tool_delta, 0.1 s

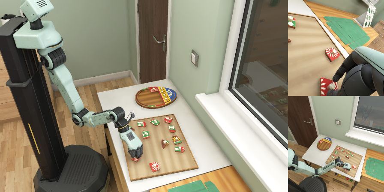R -69 1228 1080, 0 100 0, 65 0 -76, 10, tips 19 35 149, 21 77 150, 8 52 89, -13 48 80. Base. Camera 2025, -1 60 80, 100 2 0

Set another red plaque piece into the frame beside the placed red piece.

R500500505500500500499t500500500i500500500m500500500r500500500 B500500500
